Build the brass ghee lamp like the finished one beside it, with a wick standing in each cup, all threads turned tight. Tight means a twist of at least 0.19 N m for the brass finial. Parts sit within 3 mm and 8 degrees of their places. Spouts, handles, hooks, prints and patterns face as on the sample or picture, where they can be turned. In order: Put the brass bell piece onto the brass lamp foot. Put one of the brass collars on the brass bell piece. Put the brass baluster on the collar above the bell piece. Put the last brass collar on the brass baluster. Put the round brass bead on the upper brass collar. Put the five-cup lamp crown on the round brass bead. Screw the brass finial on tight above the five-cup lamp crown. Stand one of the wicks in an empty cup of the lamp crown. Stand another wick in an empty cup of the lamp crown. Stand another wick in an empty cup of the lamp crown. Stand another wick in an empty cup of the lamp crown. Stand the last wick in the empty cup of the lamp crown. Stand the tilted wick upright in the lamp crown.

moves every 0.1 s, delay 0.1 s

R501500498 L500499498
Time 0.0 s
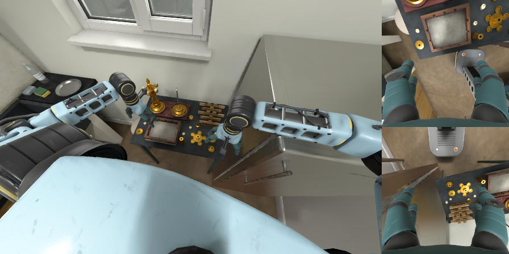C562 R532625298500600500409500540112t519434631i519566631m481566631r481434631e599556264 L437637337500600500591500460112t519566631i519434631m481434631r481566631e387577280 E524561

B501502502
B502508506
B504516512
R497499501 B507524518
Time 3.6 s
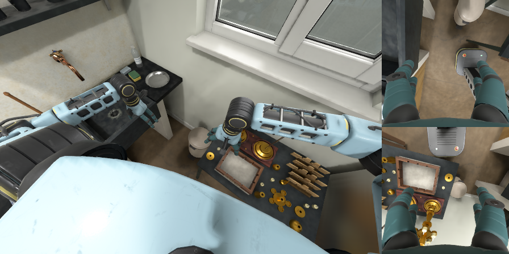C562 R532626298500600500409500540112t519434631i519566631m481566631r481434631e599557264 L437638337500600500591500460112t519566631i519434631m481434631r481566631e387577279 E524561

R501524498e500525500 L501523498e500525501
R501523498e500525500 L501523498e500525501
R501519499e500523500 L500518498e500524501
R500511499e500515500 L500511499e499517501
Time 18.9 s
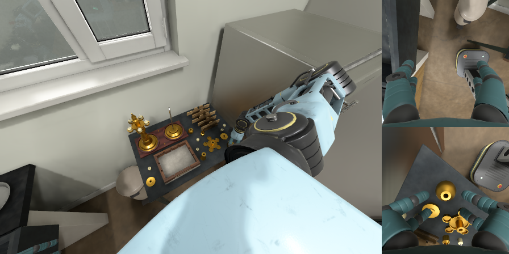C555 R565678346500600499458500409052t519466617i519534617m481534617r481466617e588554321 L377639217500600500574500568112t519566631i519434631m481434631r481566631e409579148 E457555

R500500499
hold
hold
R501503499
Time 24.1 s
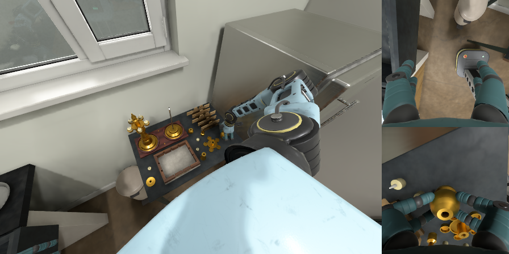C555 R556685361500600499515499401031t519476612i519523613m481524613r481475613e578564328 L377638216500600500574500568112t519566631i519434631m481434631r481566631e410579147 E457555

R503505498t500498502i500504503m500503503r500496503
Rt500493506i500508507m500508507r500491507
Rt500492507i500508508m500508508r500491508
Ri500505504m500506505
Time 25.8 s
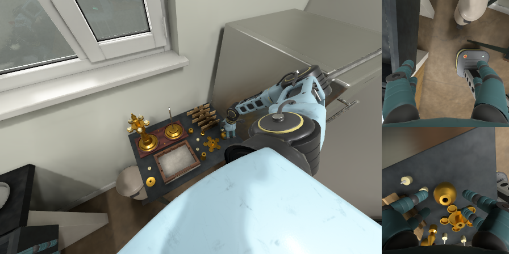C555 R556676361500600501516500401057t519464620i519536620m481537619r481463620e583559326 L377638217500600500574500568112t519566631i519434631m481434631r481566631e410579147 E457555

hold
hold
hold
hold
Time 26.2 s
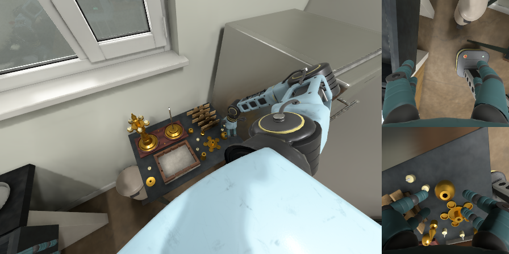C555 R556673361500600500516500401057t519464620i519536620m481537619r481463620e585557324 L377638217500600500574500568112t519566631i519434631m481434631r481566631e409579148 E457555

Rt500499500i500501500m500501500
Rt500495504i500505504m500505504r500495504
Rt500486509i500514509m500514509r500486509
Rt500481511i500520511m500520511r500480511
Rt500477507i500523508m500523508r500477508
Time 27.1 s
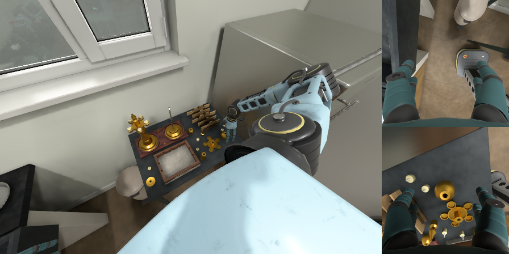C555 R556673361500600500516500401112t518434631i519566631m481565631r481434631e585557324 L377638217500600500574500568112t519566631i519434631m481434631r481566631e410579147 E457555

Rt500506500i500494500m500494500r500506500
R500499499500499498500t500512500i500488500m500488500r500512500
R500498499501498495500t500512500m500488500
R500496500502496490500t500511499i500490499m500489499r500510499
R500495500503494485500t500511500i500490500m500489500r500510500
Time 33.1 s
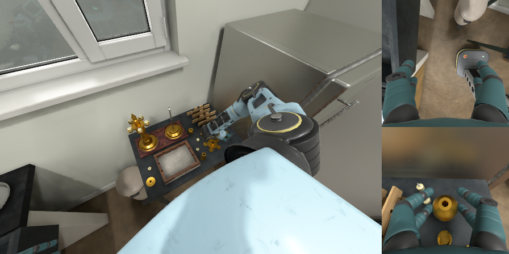C555 R557678362566563540552499414040t518472631i519528631m481531631r481468631e559577333 L377639216500600500574500568112t519566631i519434631m481434631r481566631e410579147 E457555

Rm500481495r500522494
hold
R500498499m500480495r500523494
R500494499
R498489499501500500500m500479495r500524493
R494482500501499500500
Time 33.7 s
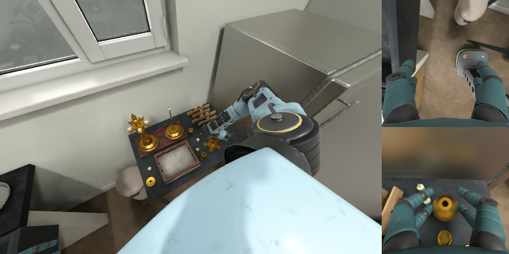C555 R557677362566563540552499414040t518472631i519528631m481531631r481469631e560577333 L377639216500600500574500568112t519566631i519434631m481434631r481566631e410579147 E457555

R487474501501498500500m500478494r500525493
R478465503500495500500m500477494
R470457504500492500500r500526493
R463452505500490500500m500476493r500526492
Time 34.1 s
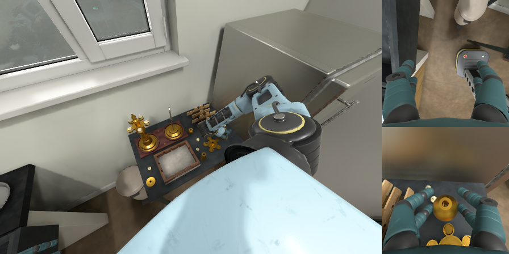C555 R553669363565563542554500416040t518472631i519528631m481531631r481469631e562573334 L377639216500600500574500568112t519566631i519434631m481434631r481566631e410579147 E457555

R458450505500488500500
R455451505501487499500m500475493r500527492e496484506
R452453506501485499500e491486507
R450454506501484499500m500474492r500528491
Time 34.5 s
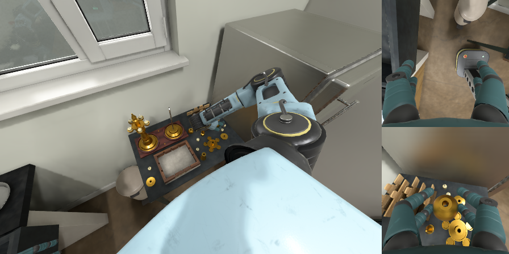C555 R537650365558563552567500426040t518472631i519528631m481531631r481469631e564567336 L377639216500600500574500568112t519566631i519434631m481434631r481566631e410579147 E457555

R449455506500484500500
R448457505500484500500m500473492
R447459505500483500500r500529491
R445461504501483500500m500472492
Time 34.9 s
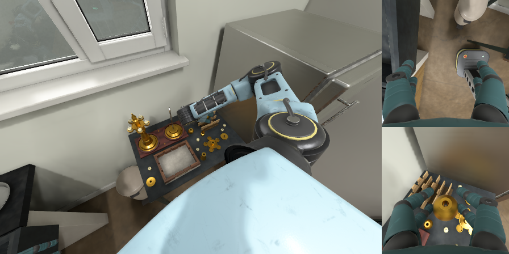C555 R520637368548563561579500438040t518472631i519528631m481531631r481469631e560562338 L377639216500600500574500568112t519566631i519434631m481434631r481566631e410579147 E457555

R444462505501483500500m500472491r500530490
R442465504500484500500m500471491
R441468504500484500500
R440474503500485500500m500470491r500531490
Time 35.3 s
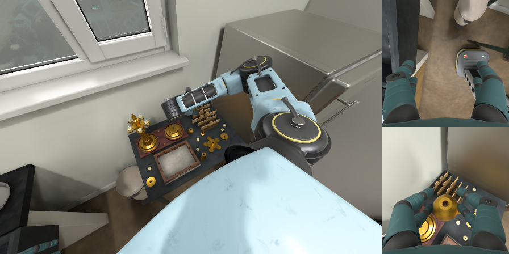C555 R497622370533563570591499458040t518472631i519528631m481531631r481469631e551560341 L377639216500600500574500568112t519566631i519434631m481434631r481566631e410579147 E457555

R441480503501487500500m500470490r500531489e459493503
R447489502501489501500m500469490r500532489e460496501
R456497501500492501500
R470503500500495501500m500468489
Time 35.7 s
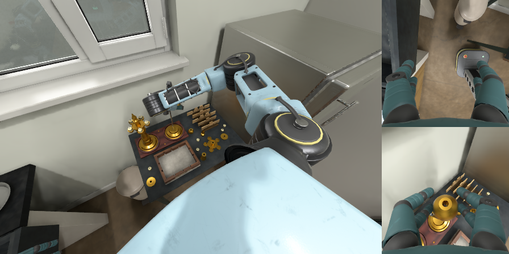C555 R477617372522563575596499472040t518472631i519528631m481531631r481469631e538558342 L378639216500600500574500568112t519566631i519434631m481434631r481566631e410578147 E457555

R482504500r500533488
R493503500
Rm500467488
Rr500534488
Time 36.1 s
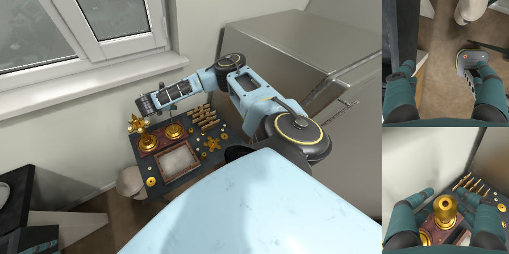C555 R470618372520563575597500475040t518472631i519528631m481531631r481469631e531558341 L378639216500600500574500568112t519566631i519434631m481434631r481566631e411579147 E457555

Rm500466488r500534487
hold
R501500499m500465487r500535487
R501503498
R501507498r500536486
R502510498m500464487
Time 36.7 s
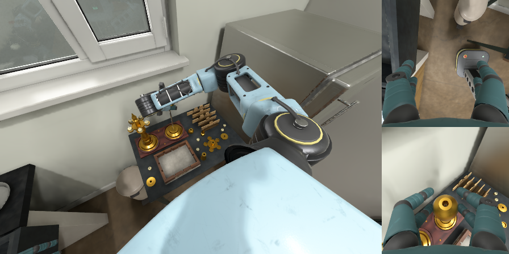C555 R470619372520563575597500475040t518472631i519528631m481531631r481469631e531558341 L378639216500600500574500568112t519566631i519434631m481434631r481566631e410579147 E457555

R502512499m500464486
R502519499m500463486
R502527500r500537485
R502537500m500463485
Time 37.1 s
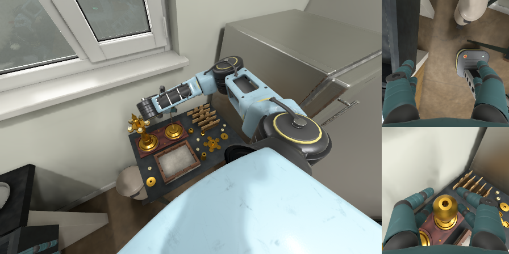C555 R470623372519563575597500475040t518472631i519528631m481531631r481469631e530561341 L378639216500600500574500568112t519566631i519434631m481434631r481566631e410579147 E457555

R502544500m500462485r500538485
R502549499
R502549499r500538484
R502549499m500461484r500539484
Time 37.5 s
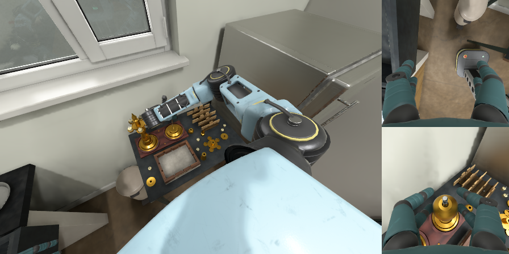C555 R470638372520563575597500475040t518472631i519528631m481531631r481469631e526568339 L378639216500600500574500568112t519566631i519434631m481434631r481566631e410579147 E457555

R501549499
R501550499
R501549499
R502544499m500460483r500540483
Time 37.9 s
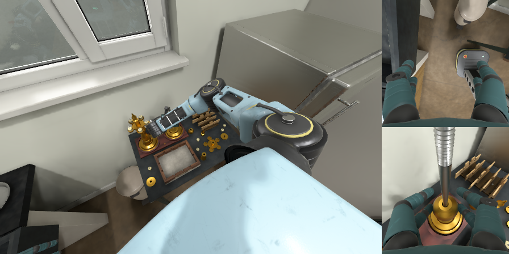C555 R470656372520562575597500475040t518472631i519528631m481531631r481469631e521577335 L378639216500600500574500568112t519566631i519434631m481434631r481566631e410579147 E457555

R501537499t500493500i500507500m500466487r500534487
R501526499t500486500i500515500m500473491r500526491
R501516499m500475492r500524492
R501507499m500477493r500522493
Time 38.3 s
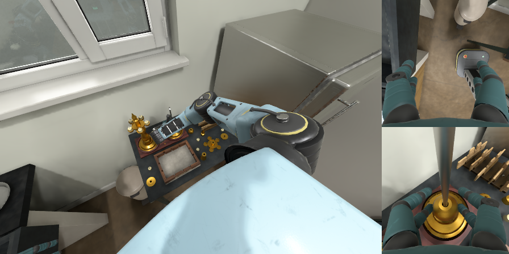C555 R470671372520562575597500475053t518465631i519534631m481531631r481469631e517585328 L378639216500600500574500568112t519566631i519434631m481434631r481566631e411579147 E457555

Rt500497500m500480494r500521494
Rm500482494r500519494
Rm500484495r500517495
Rm500486496r500515496
Rm500488497r500512497
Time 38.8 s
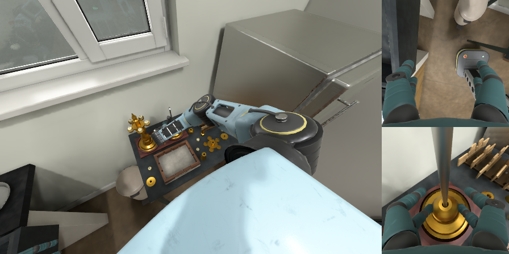C555 R470673372519563575597500475069t518457631i519543631m481531631r481469631e516586327 L378639216500600500574500568112t519566631i519434631m481434631r481566631e410579147 E457555

Rm500490498r500510498
Rm500492498r500508498
Rm500494499r500506499
Rm500496499r500504499
Rm500498500r500502500
Rm500499500r500501500
Rm500501500r500499500
Rm500503500r500497500
Rm500504500r500495500
Rm500506501r500493501
Rm500507501r500493501
Rm500506500r500494500
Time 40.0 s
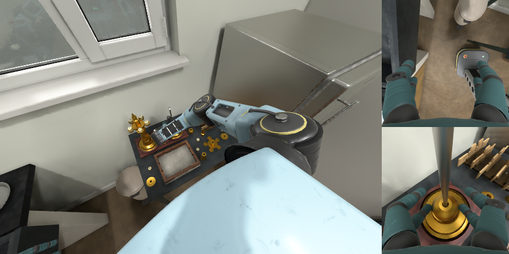C555 R470672372520563575597500475069t518457631i519543631m481537631r481463631e516586328 L378639217500600500574500568112t519566631i519434631m481434631r481566631e410579147 E457555

hold
hold
R500498495
R499497488
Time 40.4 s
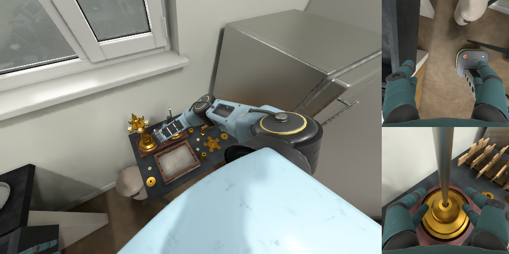C555 R470673372520563575597500475069t518457631i519543631m481542631r481458631e516586328 L378639217500600500574500568112t519566631i519434631m481434631r481566631e410579147 E457555

R496494478
R494492471
R492492466500499500500e492498498
R491492463500498500500t500504500i500496500m500496500r500504500
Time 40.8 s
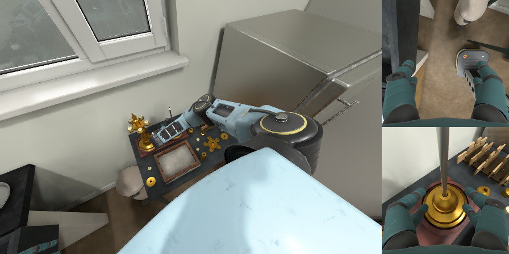C555 R469671366519563575597500475069t518457631i519543631m481543631r481457631e516586328 L378639216500600500574500568112t519566631i519434631m481434631r481566631e410579147 E457555

R488492456500496500500t500508500i500488500m500487500r500512500
R485492448500493500500t500504500i500496500m500496500r500504500
R483492441500489500500t500510499i500485498m500485498r500515498
R481492437499486500500t500499500i500502500m500503500r500498500
